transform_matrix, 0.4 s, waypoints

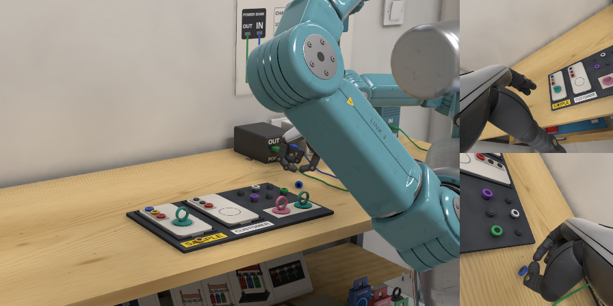R 564 -231 885, 0 0 -100, 96 28 0, 0, tips 18 36 106, 19 56 108, 6 43 74. L 393 115 1167, 0 0 -100, -100 0 0, 96, tips 15 12 123, 21 -106 124, 4 -106 125. Base. Camera -90 1168 1373, 49 -83 -28, -86 -52 2
right matrix: -0.275 0.961 0.001 0.564 0.961 0.275 0.001 -0.231 0.001 0.002 -1.000 0.885; gripper: 0.000; thumb: 0.018 0.036 0.106; index: 0.019 0.056 0.108; middle: 0.006 0.043 0.074
left matrix: 0.000 -1.000 0.000 0.393 -1.000 0.000 0.000 0.115 0.000 0.000 -1.000 1.167; gripper: 0.096; thumb: 0.015 0.012 0.123; index: 0.021 -0.106 0.124; middle: 0.004 -0.106 0.125
base: 0.000 0.000 0.000

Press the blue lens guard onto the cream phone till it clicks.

right matrix: -0.276 0.961 0.000 0.558 0.961 0.276 0.002 -0.222 0.002 0.000 -1.000 0.871; thumb: 0.018 0.038 0.106; index: 0.019 0.053 0.106; middle: 0.006 0.044 0.073
base: -0.001 0.000 0.000
